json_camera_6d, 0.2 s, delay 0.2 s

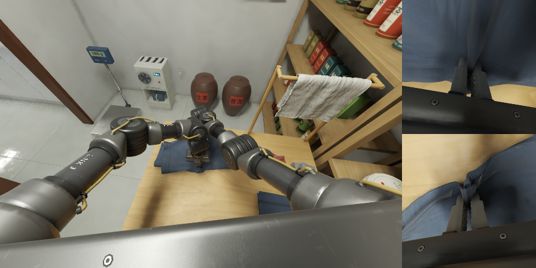R -7 26 897, 0 58 81, 100 5 -3, 8. L -15 162 798, 0 58 81, 100 5 -3, 8. Base. Head -6 54. Camera 1561, 0 -58 -81
{"right": {"position": [-0.007, 0.026, 0.897], "rotation": [0.060, -0.810, 0.584, 0.998, 0.052, -0.031], "gripper": 0.008}, "left": {"position": [-0.015, 0.162, 0.798], "rotation": [0.061, -0.812, 0.580, 0.998, 0.053, -0.032], "gripper": 0.008}, "base": [0.000, 0.000, 0.000], "head": [-0.098, 0.949]}

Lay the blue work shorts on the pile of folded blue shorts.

{"right": {"position": [-0.005, 0.023, 0.892], "rotation": [0.062, -0.808, 0.586, 0.998, 0.051, -0.034], "gripper": 0.004}, "left": {"position": [-0.015, 0.158, 0.793], "rotation": [0.060, -0.811, 0.582, 0.998, 0.049, -0.034], "gripper": 0.005}, "base": [0.000, 0.000, 0.000], "head": [-0.098, 0.948]}
